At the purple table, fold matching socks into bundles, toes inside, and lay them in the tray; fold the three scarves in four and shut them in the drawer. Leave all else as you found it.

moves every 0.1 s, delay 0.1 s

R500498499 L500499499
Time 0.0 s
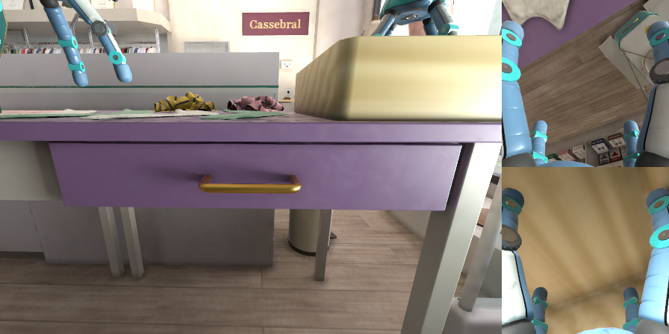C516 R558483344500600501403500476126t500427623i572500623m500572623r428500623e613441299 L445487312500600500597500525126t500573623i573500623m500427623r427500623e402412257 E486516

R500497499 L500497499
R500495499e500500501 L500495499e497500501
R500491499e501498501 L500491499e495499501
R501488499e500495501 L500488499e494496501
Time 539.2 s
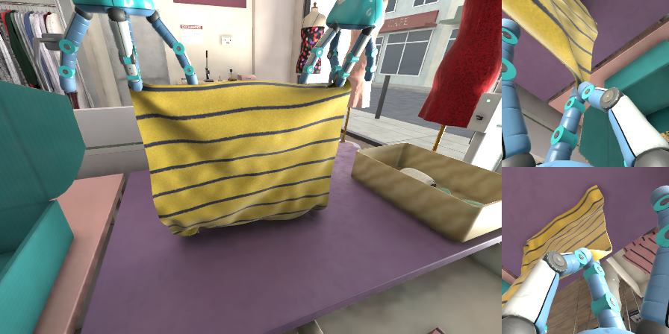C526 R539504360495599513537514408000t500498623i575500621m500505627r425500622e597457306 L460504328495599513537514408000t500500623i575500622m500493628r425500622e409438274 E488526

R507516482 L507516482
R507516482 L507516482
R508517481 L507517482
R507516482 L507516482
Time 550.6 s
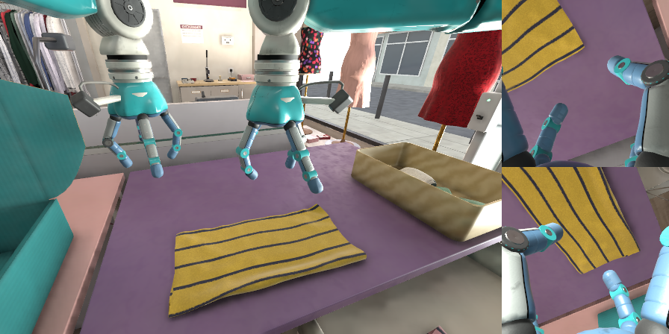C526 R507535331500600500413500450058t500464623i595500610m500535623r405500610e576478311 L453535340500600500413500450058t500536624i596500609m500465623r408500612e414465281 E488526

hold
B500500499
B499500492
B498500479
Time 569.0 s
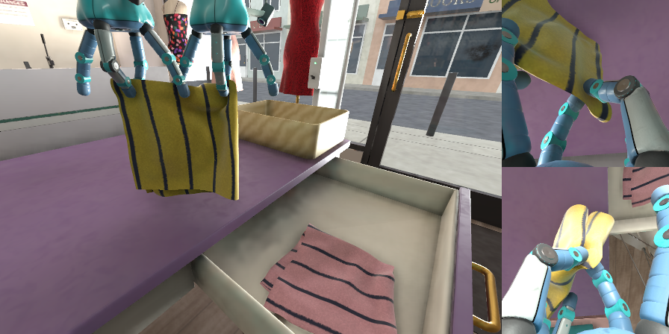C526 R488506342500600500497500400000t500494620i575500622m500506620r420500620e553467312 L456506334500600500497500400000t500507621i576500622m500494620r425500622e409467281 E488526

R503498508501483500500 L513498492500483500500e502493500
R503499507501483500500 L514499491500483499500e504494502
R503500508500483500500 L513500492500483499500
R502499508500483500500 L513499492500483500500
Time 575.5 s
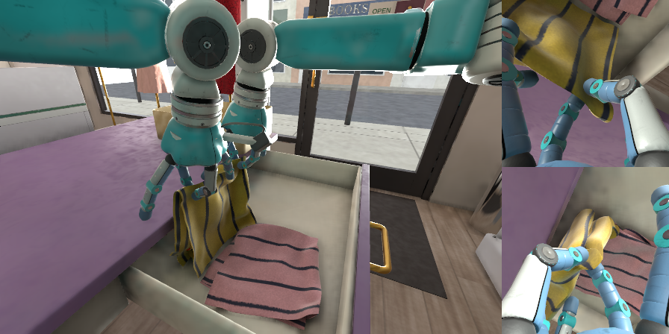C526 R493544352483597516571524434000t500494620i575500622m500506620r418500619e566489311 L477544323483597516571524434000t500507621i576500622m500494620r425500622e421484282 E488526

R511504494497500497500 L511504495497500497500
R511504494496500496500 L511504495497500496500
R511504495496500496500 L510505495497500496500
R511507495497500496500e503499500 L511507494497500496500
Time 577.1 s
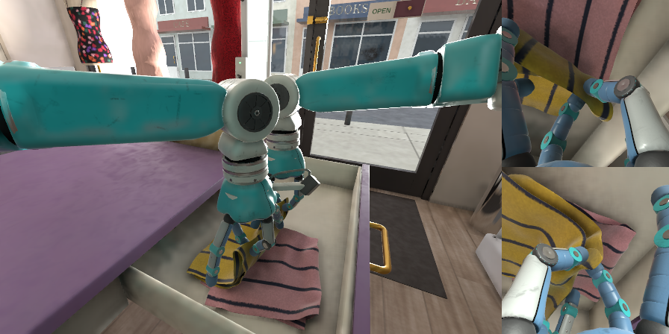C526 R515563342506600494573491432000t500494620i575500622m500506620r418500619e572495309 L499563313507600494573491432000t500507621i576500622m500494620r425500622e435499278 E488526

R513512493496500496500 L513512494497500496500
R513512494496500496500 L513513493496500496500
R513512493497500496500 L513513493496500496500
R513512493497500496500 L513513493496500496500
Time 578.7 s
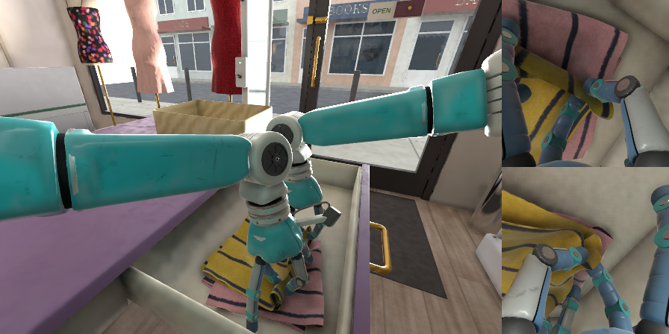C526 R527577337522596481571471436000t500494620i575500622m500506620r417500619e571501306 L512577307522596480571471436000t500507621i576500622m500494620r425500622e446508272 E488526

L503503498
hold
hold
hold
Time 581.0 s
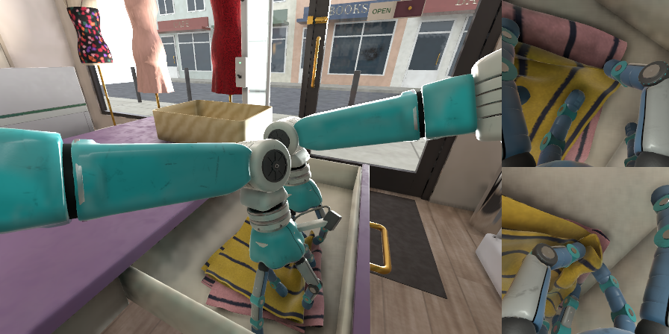C526 R528579336525595479571467438014t500491623i575500622m500518622r417500619e568502306 L514579306525595479571468438028t500531623i576500622m500490623r425500622e447509271 E488526

Rm500510501
Rm500508501
hold
hold
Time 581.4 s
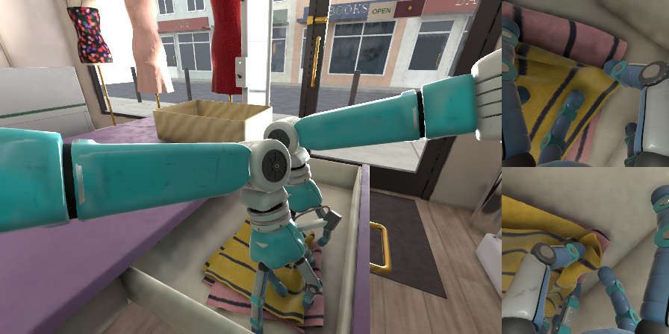C526 R528579336525595479571467438025t500490623i575500622m500529623r417500619e568502306 L514579306525595479571468438028t500531623i576500622m500490623r425500622e447509271 E488526

R503497498 L501495499
R505495496 L501491498
R506494495 L501490498
R506493496 L501490499e497494504
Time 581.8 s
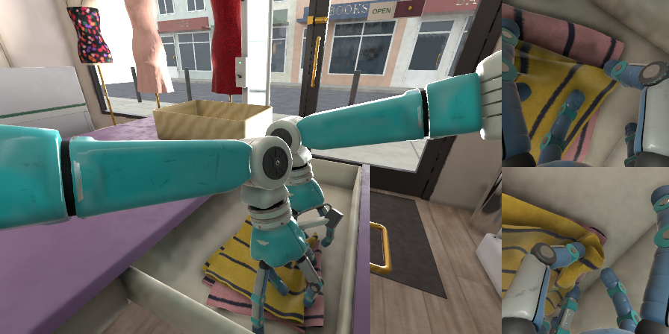C526 R529578336525595479571467438028t500490623i575500622m500531623r417500619e570502306 L514577306525595479571468438028t500531623i576500622m500490623r425500622e446509272 E488526

R504487497 L501486499e496493505
R502481498 L500482499e494494505
R502478499 L499481499e494494506
R502477499500501500500 L499480499
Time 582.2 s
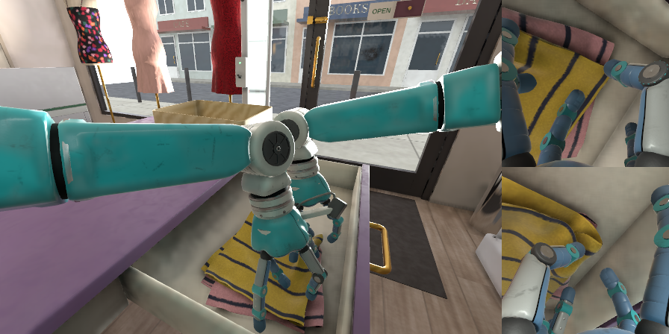C526 R531573335524595479571468438028t500490623i575500622m500531623r417500619e574500307 L514572305525595479571468437028t500531623i576500622m500490623r425500622e444506274 E488526

R501473500502503501500 L494476499501502501500
R499470502504506501500 L486472498503504502500
R498467503504508501500 L480468498505506502500
R497466504505510502500 L477466498505507503500
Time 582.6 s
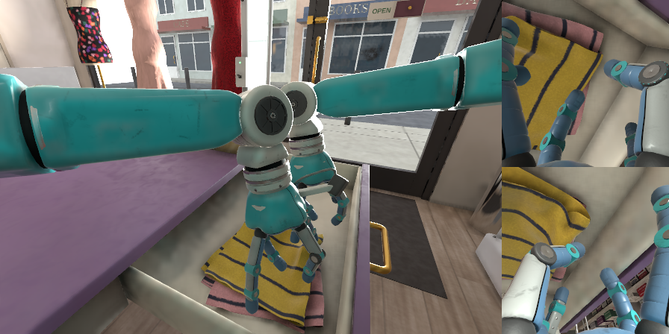C526 R531562335522596481569470433028t500490623i575500622m500531623r417500619e579494308 L511561305523595480570470435028t500531623i576500622m500490623r425500622e438502276 E488526

R497465505506511502500e509481504 L476465498505507503500
R497466504506511502500 L476465497505507503500
R497466503506511502500 L475466497505508503500
R498468503506511502500 L474468496505509503500
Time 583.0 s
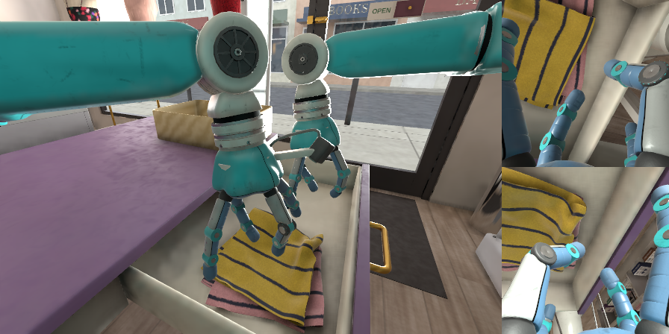C526 R529547338517598486558479421028t500490623i575500622m500531623r417500619e583486310 L500547305517598486563479425028t500531623i576500622m500490623r425500622e426496279 E488526

R498473500505513502500 L473473493504509503500e475482502
R499478497503516502500 L472478491503510503500
R499480496503516502500 L471480490502511503500
R499480496503516502500 L471480490502511502500
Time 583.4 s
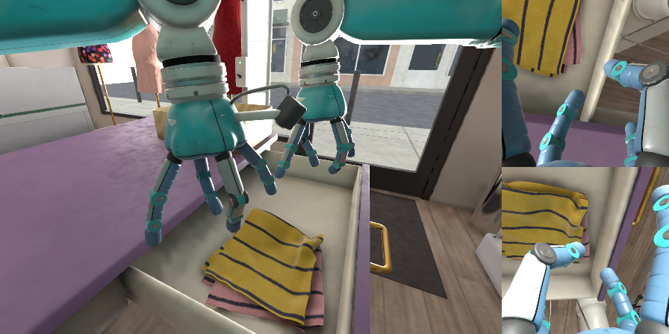C526 R528535338511599490541487410028t500490623i575500622m500531623r417500619e587482310 L488535302511599491552487416028t500531623i576500622m500490623r425500622e415488280 E488526

R499480495503517502500 L471481490503511502500
R499480495503517502500 L470481489503511503500
R499481496503516501500 L471480490502511503500
R499481496503516501500 L471481490502511503500
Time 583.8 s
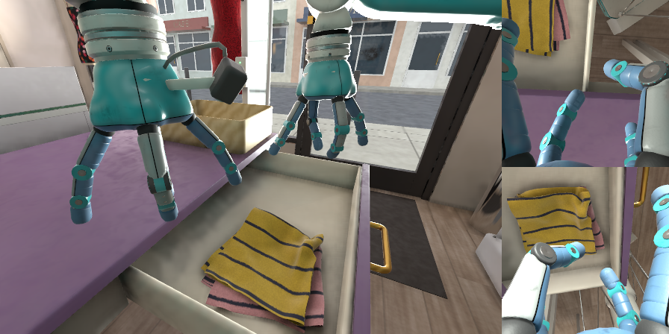C526 R527527337506600493517492402028t500490623i575500622m500531623r417500619e590479310 L475527298507600494538492408028t500531623i576500622m500490623r425500622e403483278 E488526

R499481496503516502500 L471481490503511502500
R499481495503516502500 L471481490503511502500e475478489
R499481495503516501500 L471480490502511503500e475472488
R499481496503515501500 L473481490502510503500e477478487
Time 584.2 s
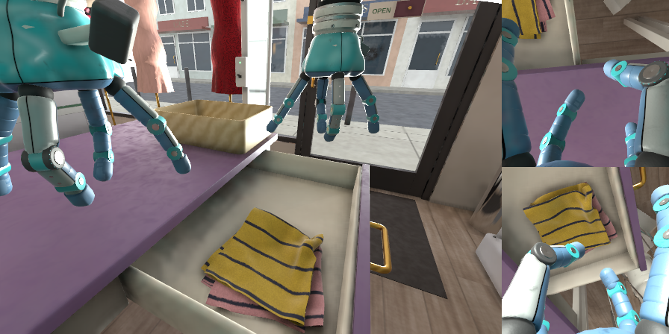C526 R527519335502600497492497400028t500490623i575500622m500531623r417500619e592476309 L461519294503600498521497402028t500531623i576500622m500490623r425500622e392476273 E488526

R500488497502510501500 L484489493502506502500
L495496498
hold
hold
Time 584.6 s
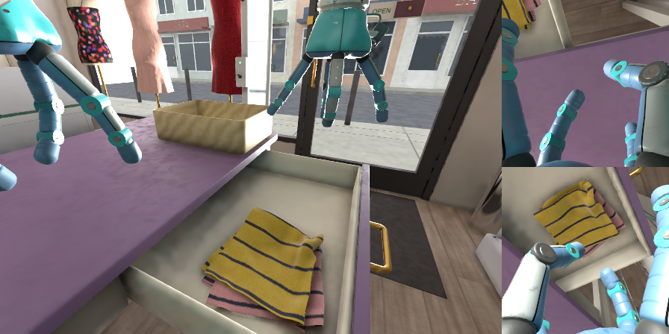C526 R527514334500600500477500403028t500490623i575500622m500531623r417500619e593474309 L454514292500600501512501401028t500531623i576500622m500490623r425500622e386470269 E488526

hold
R500495499e500497500 L500495499e500498500
R500490499e500493499 L500489499e500493499
R500483499e499489499 L500484499e500487498
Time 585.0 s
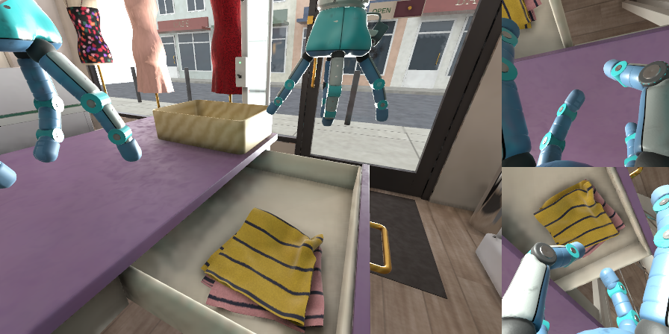C526 R527514334500600500477500403028t500490623i575500622m500531623r417500619e593474309 L454514292500600500512500401028t500531623i576500622m500490623r425500622e386470269 E488526

R500478499e499485499 L501479499e501483499
R501475499e499483499 L501475499e501482499
R500474500e499481499 L500473499e501479499
R500477499e499481499 L500477499e500480499
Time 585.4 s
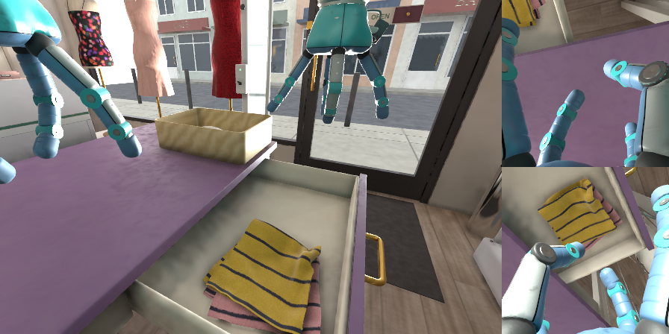C526 R526513334500600500477500403028t500490623i575500622m500531623r417500619e592476309 L454513292500600500512500401028t500531623i576500622m500490623r425500622e386472269 E488526

R500479498e500483499 L500479499e500482499
R500480499e500484499 L500481499e500483499
R500481500e500484499 L500481499e500483499
R500480499e500483499 L500480499e500482499
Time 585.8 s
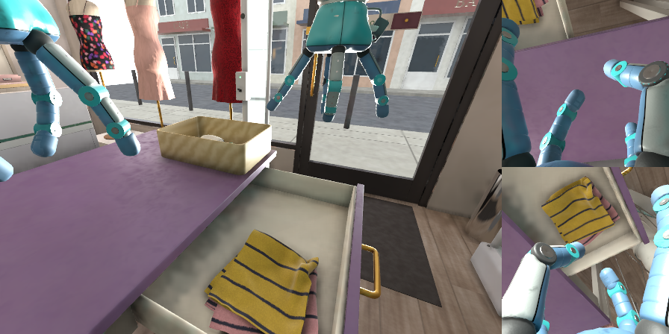C526 R526513335500600500477500403028t500490623i575500622m500531623r417500619e592476309 L454513292500600500512500401028t500531623i576500622m500490623r425500622e386472269 E488526

R500479499e500482499 L501479499e500481499
R500479499e500481499 L501479499e500481499
R500478499e500481499 L500478499e500481499
R500476499e500480499 L500476499e500480499
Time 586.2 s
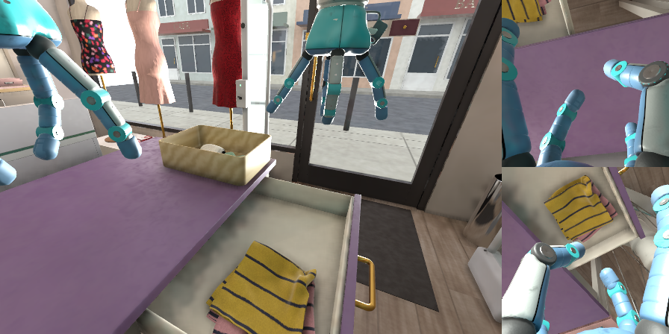C526 R526514335500600500477500403028t500490623i575500622m500531623r417500619e591478308 L454513292500600500512500401028t500531623i576500622m500490623r425500622e386473269 E488526

R501475499e500480499 L500476499e500479500
R501476499e500480499 L501477499e500479500
R500479499e500481499 L501478499e500481500
R500482499e500483499 L500481499e500483499
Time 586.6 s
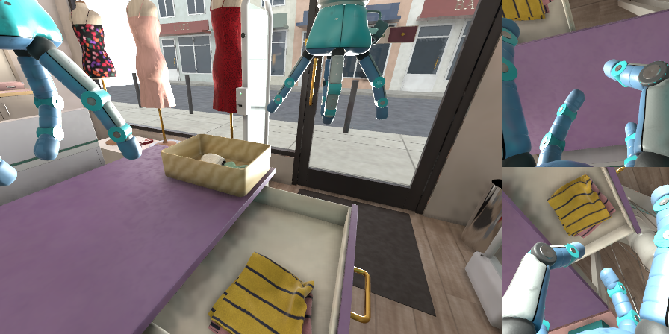C526 R526513335500600500477500403028t500490623i575500622m500531623r417500619e591479308 L454514292500600500512500401028t500531623i576500622m500490623r425500622e387474268 E488526

R500488499e500489499 L500488499e499488499
R500494499 L500494499
hold
hold
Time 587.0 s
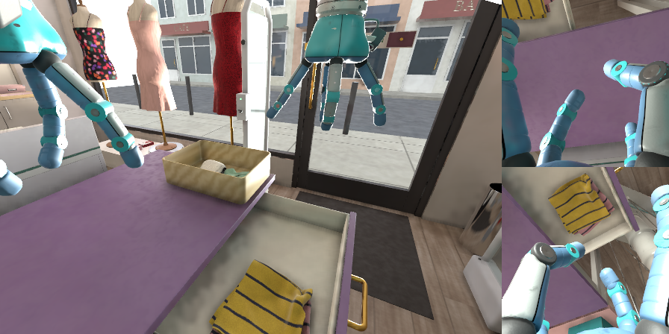C526 R526516335500600500477500403028t500490623i575500622m500531623r417500619e591479308 L454515292500600500512500401028t500531623i576500622m500490623r425500622e387474268 E488526

hold
hold
hold
B493500500
B479500500
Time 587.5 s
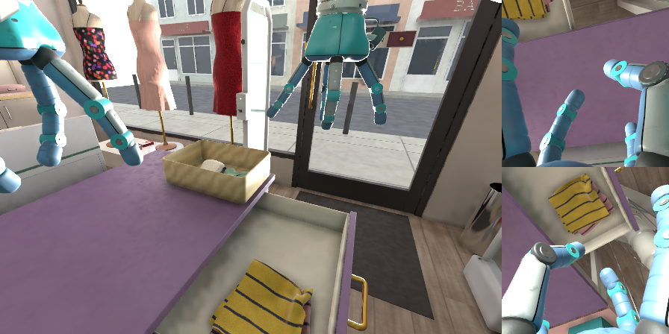C526 R526515335500600499477500403028t500490623i575500622m500531623r417500619e591479308 L454515292500600500512500401028t500531623i576500622m500490623r425500622e387474268 E488526

L501497495500500500500 B465500500
B455500500
B451500500
B453500500
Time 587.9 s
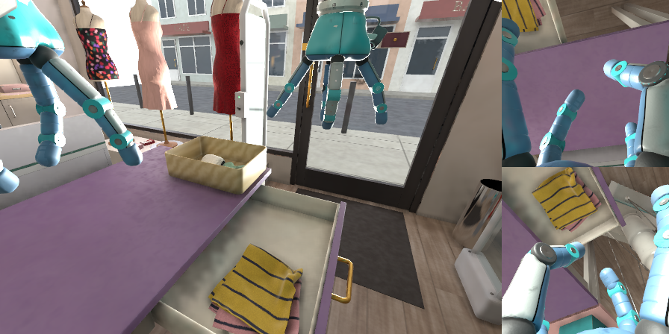C526 R527515334500600500477500403028t500490623i575500622m500531623r417500619e590479311 L454515292500600500512500401028t500531623i576500622m500490623r425500622e386474272 E488526

B462500500
B476500501
B488500499
B491500491
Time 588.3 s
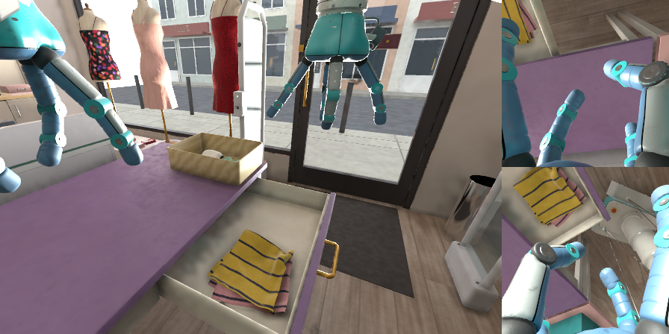C526 R526515335500600500477500403028t500490623i575500622m500531623r417500619e591480309 L454515292500600500512500401028t500531623i576500622m500490623r425500622e386474270 E488526

B484500478
R502497496 L502498496 B476500464
B470500453
B463499440
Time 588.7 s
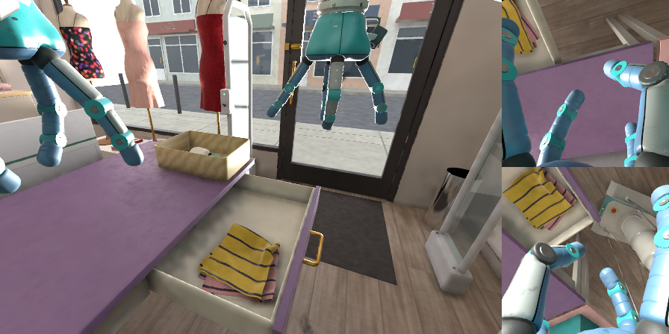C526 R527515334500600500477500403028t500490623i575500622m500531623r417500619e589479311 L454515292500600500512500401028t500531623i576500622m500490623r425500622e386474268 E488526

R500500501 L500499502 B457499430
B452499416
R502497497 B450498410
L501498497 B449497404
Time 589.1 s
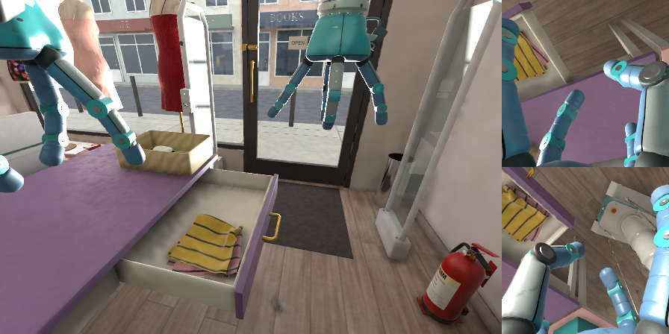C526 R527515335500600499477500403028t500490623i575500622m500531623r417500619e588479313 L454515292500600500512500401028t500531623i576500622m500490623r425500622e385474268 E488526

B449495402
R500500501 B452495403
B454494405
B459492415
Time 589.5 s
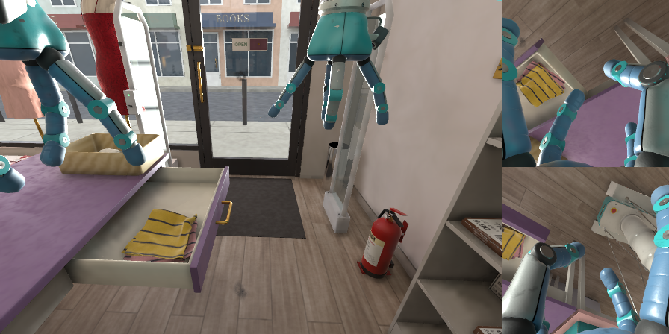C526 R527515334500600500477500403028t500490623i575500622m500531623r417500619e589479312 L454515292500600500512500401028t500531623i576500622m500490623r425500622e385474268 E488526

R499499500 B465489427
B473488439
R499500503500500500500 L499500502 B482487449
R498499501 B490487461
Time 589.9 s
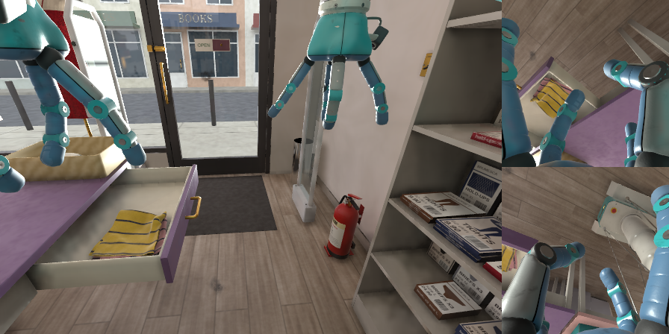C526 R527515335500600500477500403028t500490623i575500622m500531623r417500619e590479310 L454515292500600500512500401028t500531623i576500622m500490623r425500622e386474268 E488526

L500499500 B492486478
L499499500 B488485490
R498498497 L497498496 B483485490
B477486483
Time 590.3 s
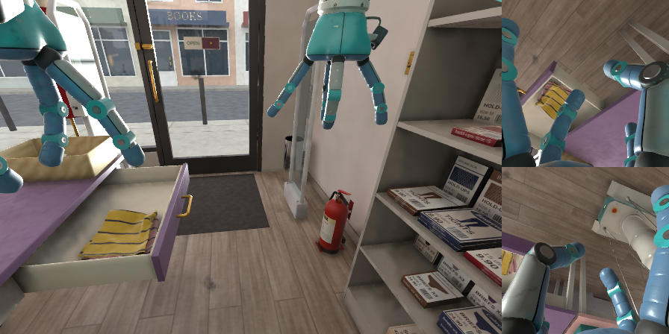C527 R527515334500600500477500403028t500490623i575500622m500531623r417500619e592479307 L454515292500600500512500401028t500531623i576500622m500490623r425500622e387474269 E488526

B471487478
R502498499 L503498500 B466488477
L501499500 B461489477
B454490477
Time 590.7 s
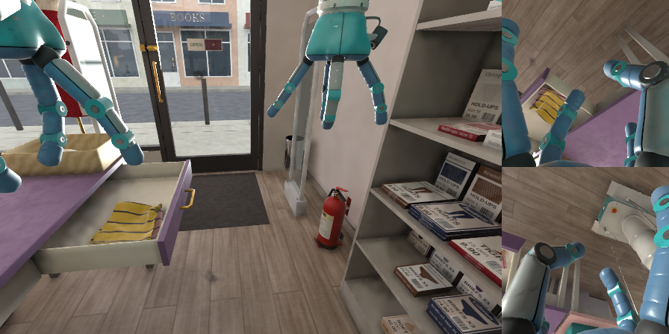C526 R527515334500600500477500403028t500490623i575500622m500531623r417500619e591479310 L454515292500600500512500401028t500531623i576500622m500490623r425500622e386474270 E488526

B450491477
R501498497 B445492477
B441493477
B438494477
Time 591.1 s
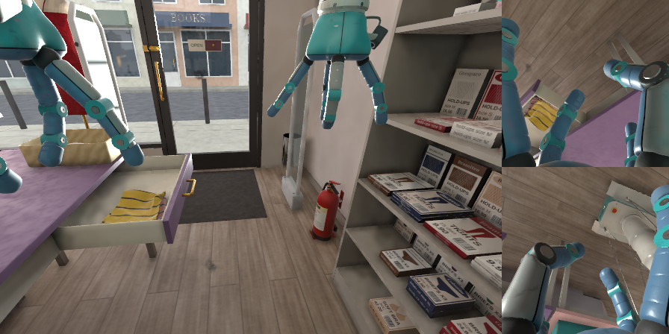C526 R527515334500600500477500403028t500490623i575500622m500531623r417500619e591479311 L454515292500600500512500401028t500531623i576500622m500490623r425500622e386474271 E488526

L500498498 B435495477
B431496477
B430498477
B429499479
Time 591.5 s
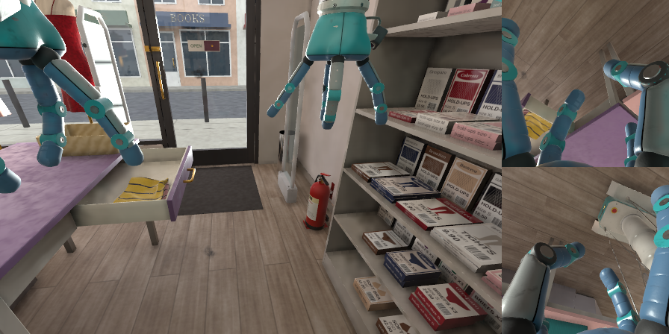C526 R527515334500600500477500403028t500490623i575500622m500531623r417500619e590479312 L454515292500600500512500401028t500531623i576500622m500490623r425500622e386474272 E488526

B428499482
R499498499 B427499484
B429500485
B429501485
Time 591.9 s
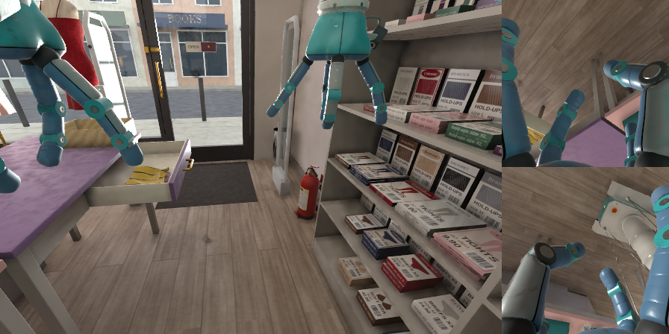C526 R526515334500600500477500403028t500490623i575500622m500531623r417500619e590479312 L454515292500600500512500401028t500531623i576500622m500490623r425500622e386474272 E488526

B429501487
B432501489
B435502490
B437502491
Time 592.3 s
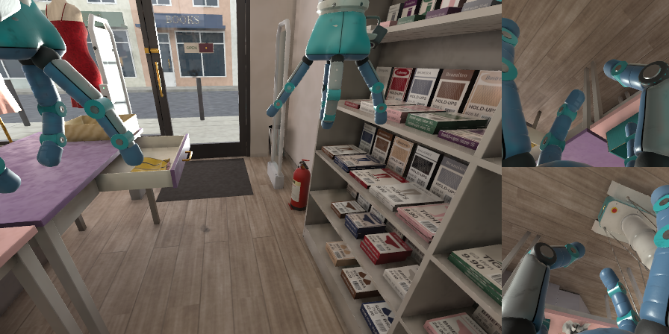C526 R526515334500600500477500403028t500490623i575500622m500531623r417500619e590479312 L454515292500600500512500401028t500531623i576500622m500490623r425500622e386474272 E488526

B441502493
B445502493
B450502495
B454502496
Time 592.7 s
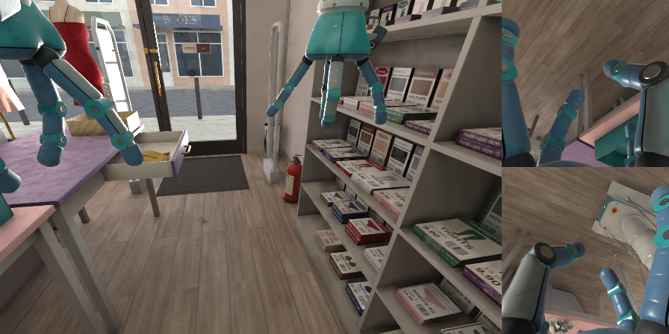C526 R526515334500600500477500403028t500490623i575500622m500531623r417500619e591479311 L454515292500600500512500401028t500531623i576500622m500490623r425500622e386474271 E488526

B459502497
B465502498
R500499500 B470502500
B475502501
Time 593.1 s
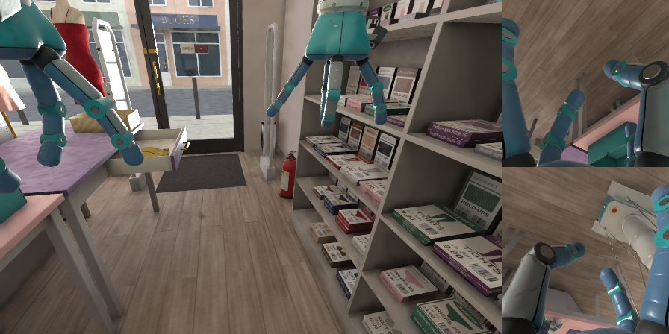C526 R526515335500600500477500403028t500490623i575500622m500531623r417500619e591479310 L454515292500600500512500401028t500531623i576500622m500490623r425500622e386474270 E488526

B482501502
B489501502
B495501502
hold
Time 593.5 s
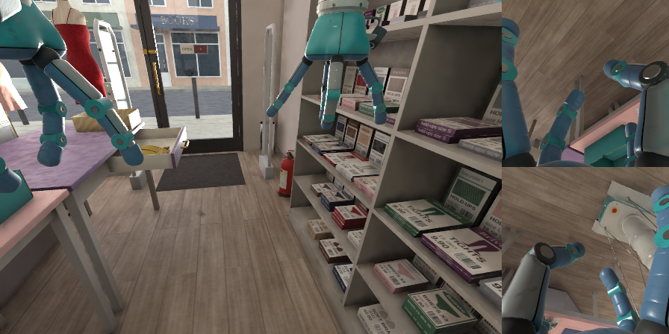C526 R526515335500600500477500403028t500490623i575500622m500531623r417500619e591479309 L454515292500600500512500401028t500531623i576500622m500490623r425500622e387474269 E488526

hold
hold
B500500500
E511501
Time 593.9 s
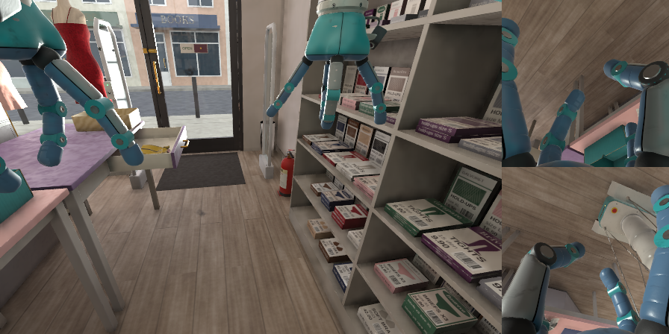C526 R526515335500600500477500403028t500490623i575500622m500531623r417500619e591479308 L454515292500600500512500401028t500531623i576500622m500490623r425500622e387474268 E488526

E535504
E566508
E598513
E624516
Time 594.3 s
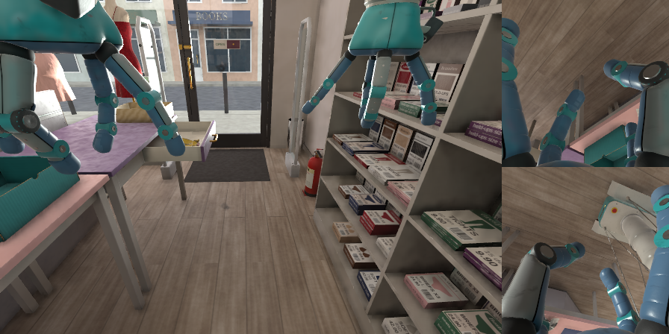C528 R545515328500600500460500408028t500490623i575500622m500531623r417500619e604479290 L466515299500600500494500400028t500531623i576500622m500490623r425500622e396474287 E498527

E641518
E648518
E644518
E629516
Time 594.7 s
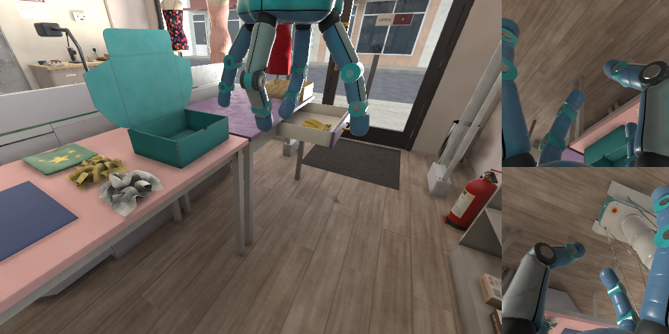C532 R594513284500600500415500448028t500490623i575500622m500531623r417500619e620477220 L512513306500600500438500421028t500531623i576500622m500490623r425500622e448472336 E533532

E603513
E570509
hold
hold
